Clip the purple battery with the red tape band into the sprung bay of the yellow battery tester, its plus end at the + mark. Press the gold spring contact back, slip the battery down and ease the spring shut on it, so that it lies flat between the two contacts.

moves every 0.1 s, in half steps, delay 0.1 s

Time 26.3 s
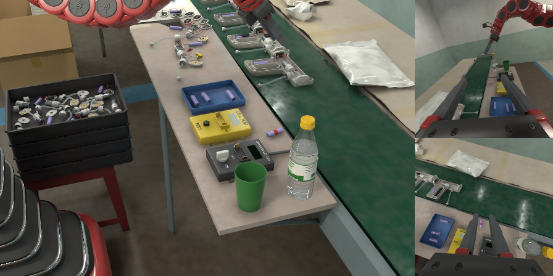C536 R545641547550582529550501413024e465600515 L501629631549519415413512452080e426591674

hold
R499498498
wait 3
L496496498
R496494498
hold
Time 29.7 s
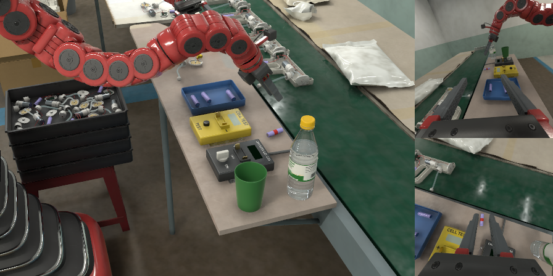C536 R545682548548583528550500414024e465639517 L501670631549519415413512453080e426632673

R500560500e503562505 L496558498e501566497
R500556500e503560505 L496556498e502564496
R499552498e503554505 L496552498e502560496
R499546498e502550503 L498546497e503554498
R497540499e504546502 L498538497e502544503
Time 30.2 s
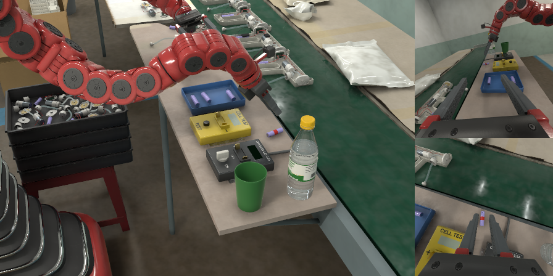C536 R545694548548583528550500414024e466651517 L501681631549518415413512452080e427643673

R497530499e504538502 L497528499e502532503
L497516499
hold
hold
R499500498
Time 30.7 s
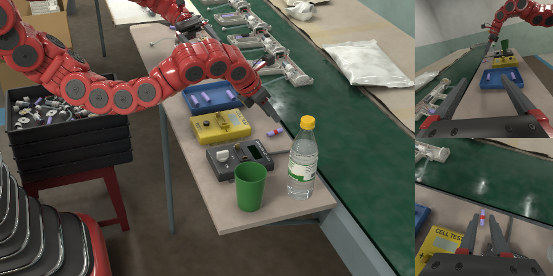C536 R545699548548583528550500414024e466657517 L501686631549518415413512453080e427648674

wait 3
R498504501
R500510500
R502522503
R505532504
R507540508
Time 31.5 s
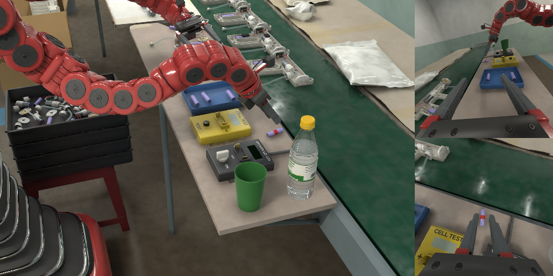C536 R545700548548583528551500414024e466658517 L501686631549519415413512453080e427648674

R507546508
R506544506
R505538504
R505526504
R504518502
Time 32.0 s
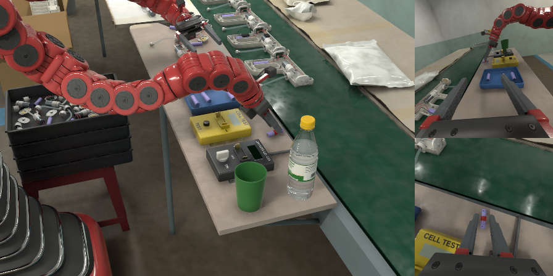C536 R547709550548583528551500414024e466661520 L501686631549519415413512453080e427648674

hold
hold
hold
R497500499500500500476
hold
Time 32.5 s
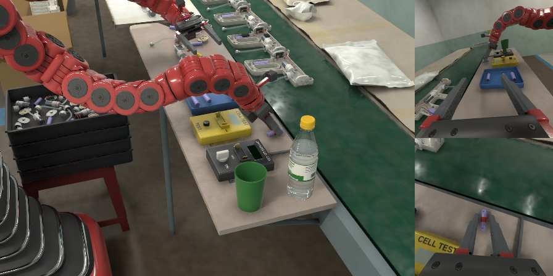C536 R548711550548583528550500414024e466662521 L501686631549519415413512453080e427648674

hold
hold
hold
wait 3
Re500488507
Re499482510
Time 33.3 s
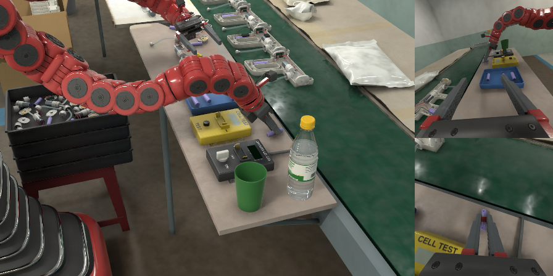C536 R547711550548583528551500414012e466662521 L501686631549518415413512453080e427648674

Re499476514
Re497476518
R499490498
R499478498
R500456500501494497500
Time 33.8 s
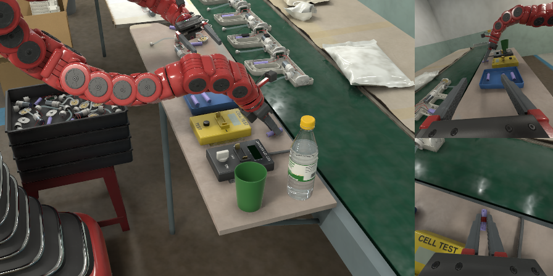C536 R547711550548583528550500414012e465659522 L501687631549518415413512453080e427649674

R495436503502484496500
R486422504505464492500 L496496498
R473418509508440490500
R456430512513422490500
R441442515516412488500
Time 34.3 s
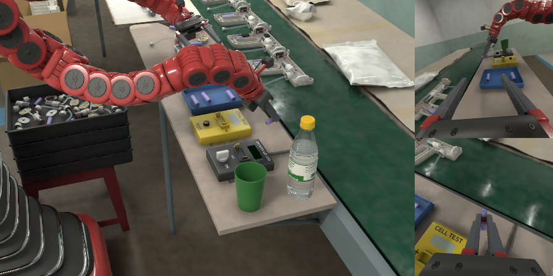C536 R545699551545581539566499425012e466654518 L501686631549518415413512453080e427648674

R424460518520408490500
R410470517522406489500
R396480518524404493500 L497496499
R388490519523404495500
R402496515518422499500
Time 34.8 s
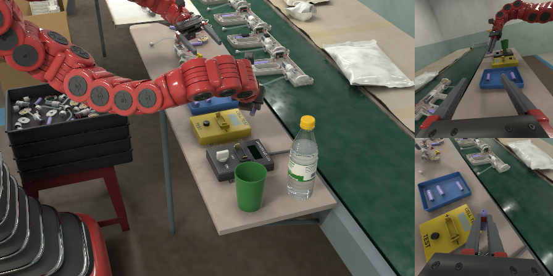C536 R530693555517572567597500476012e469653505 L501686631549519415413512453080e427648674

R428500508513446499500
R452498506509466499500
R465502505505476501500
R472502503504482502500
R475504501503484501500
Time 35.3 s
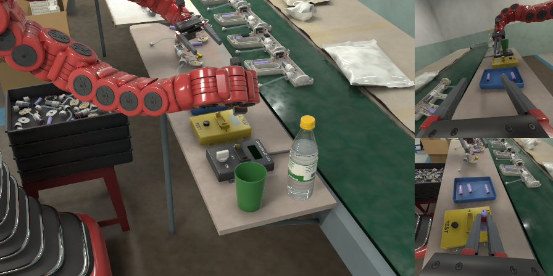C536 R518694557494566575600500508012e473653503 L501686631549519415413512453080e427648674

R477504500503484501500
R478506499503484501500
R488510491498486501500e520462525
R484508493500486500500e521428550
R471504506504484500500e517424560
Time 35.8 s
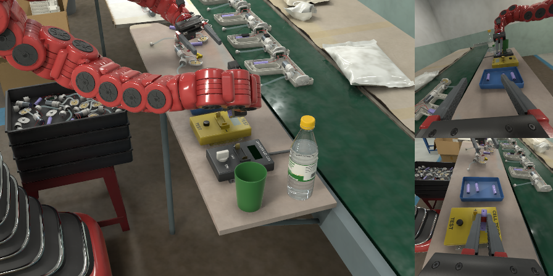C536 R514696556486565575598501518012e475651504 L501686631549519415413512452080e427648674

R457506514505480501500e512448547
R457512514505482501500e508478528
R469516507503486501500e509492515
R482512501e508492509
R491506501e508496505 L499496498
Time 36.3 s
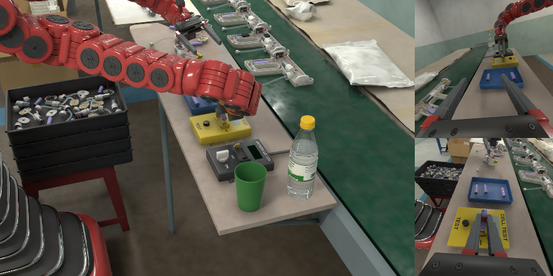C536 R509698558478563575596500528012e477642512 L501686631549519415413512453080e427648674

hold
L498498497
hold
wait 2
R497498499
R497500499e507492503
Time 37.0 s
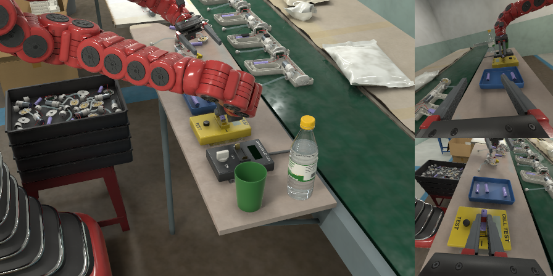C536 R508699558477563574596500529012e477642512 L501687631549519415413512453080e427648674

R499504498e511488503
R499508498e513488502
R498512497e513494499 L497496499
R500510496e515492498
R500506493e511490496
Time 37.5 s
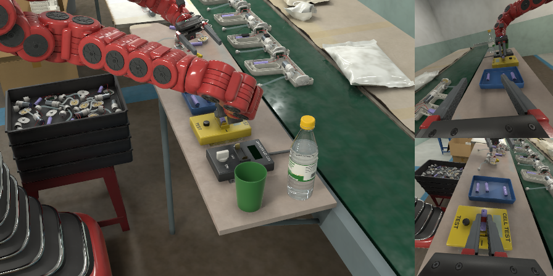C536 R508701557477563575596500529012e478640513 L501687631549519415413512453080e427648674

R500502493e516486495
Re511484496
R498500492497500499500
R500502493490500499500e507472512
R500502496484500496500 Le504504500
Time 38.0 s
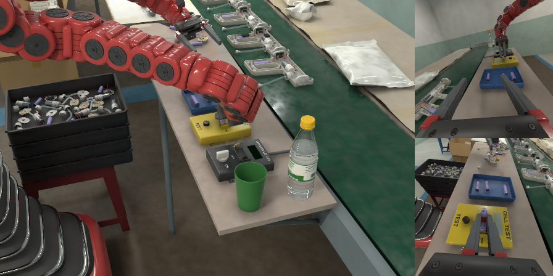C536 R509702556477563574596500529012e480637512 L501687631549518415413512453080e427648674

R497502499477500493500
R496504500474500492500
R496506498472500491500
R497506499472500491500
R499506498472500491500
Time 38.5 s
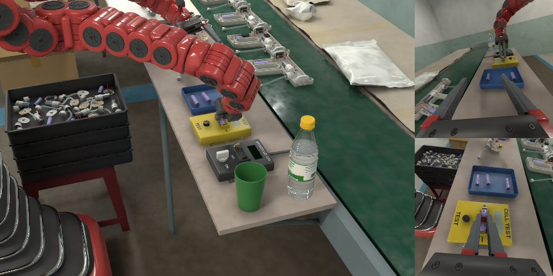C536 R509703556481574564596500529012e479631519 L501687631549518415413512453080e427648674

R497506499474500492500
R498504501
hold
R498498501
R498498501
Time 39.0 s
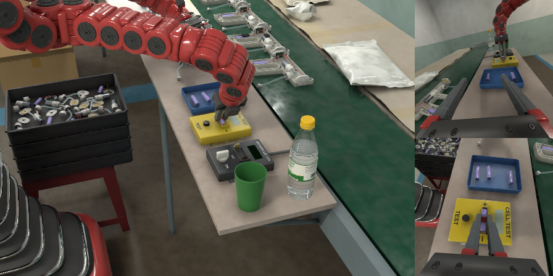C536 R508704557483583554596501529012e475629528 L501686631549518415413512453080e427648674

R498500501
hold
hold
R497500499500500500512
hold
hold
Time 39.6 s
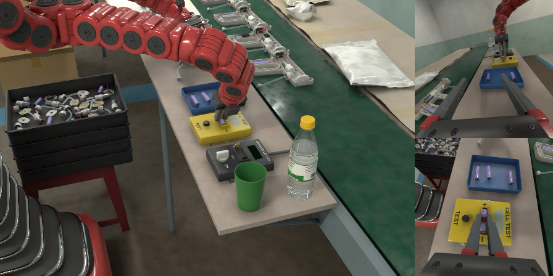C536 R508704557484583554596500529014e474629529 L501686631549518415413512452080e427648674

hold
R500496500
R501490497
R502474492
R502454485
R505434478
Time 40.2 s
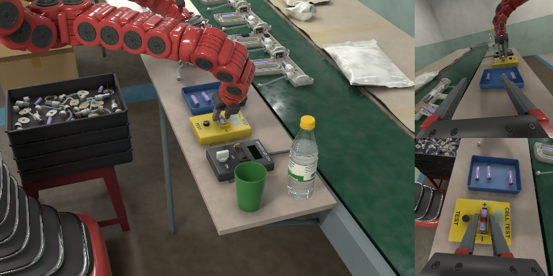C536 R509703557483583554596501529024e474628528 L501687631549518415413512453080e427648674

R506418471
R506412468e510456473
R509414464e512454474 Le502506496
R505428469e513454476 Le502508496
R503446475e513462483
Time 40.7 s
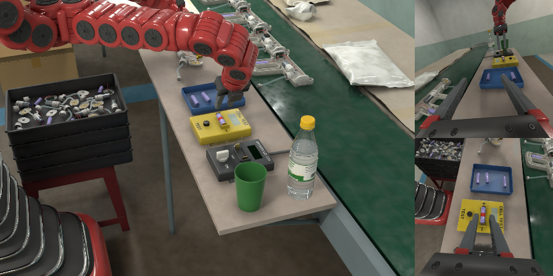C536 R510689551484583554596500528024e474622525 L501686631549518415413512453080e427648674

R501464483e512472488
hold
hold
hold
hold
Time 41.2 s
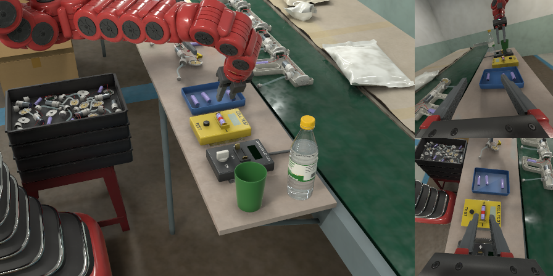C536 R511682548484583554596500529024e475616523 L501687631549519415413512453080e427648674

hold
hold
hold
hold
hold
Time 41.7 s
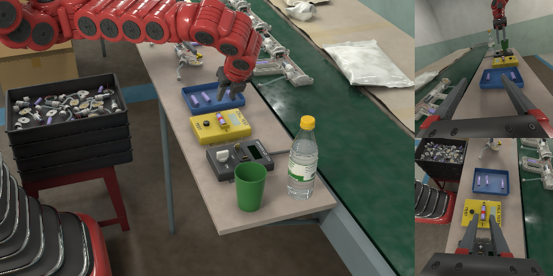C536 R511682548484583554596500529024e475616523 L501687631549518415413512453080e427648674

hold
hold
hold
hold
hold
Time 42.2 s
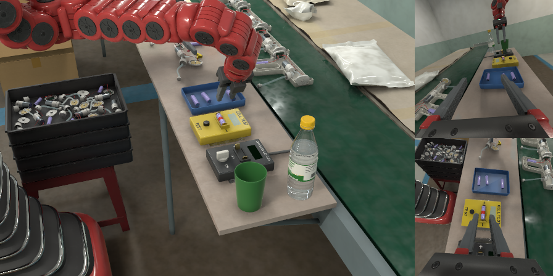C536 R511682548484583554596500529024e475616523 L501687631549518415413512453080e427648674

done
